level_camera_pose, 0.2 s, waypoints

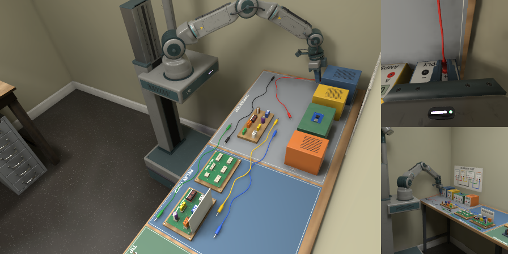R 537 894 1210, 20 97 -13, 54 0 84, 10. Camera 948, -9 68 72, 99 13 0
R634724553520597487554500584010

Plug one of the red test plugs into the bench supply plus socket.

R637724551522597486554499584000
